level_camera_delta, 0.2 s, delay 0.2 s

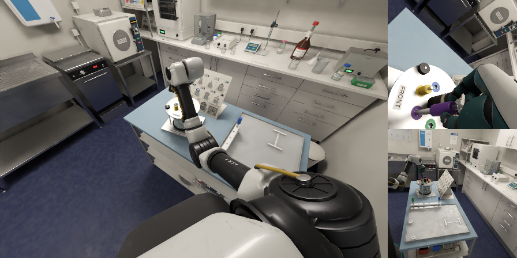R -63 417 571, 14 98 16, -73 -1 68, 7, tips 15 32 124, 15 62 125, 7 45 63, -10 42 56, -22 41 51. Base. Head -25 50. Camera 688, 0 77 64, 100 0 0

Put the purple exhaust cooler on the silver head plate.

R500509500500500500493t501513496i502487496m500500500r500500500l501499500 B500500500 E501500
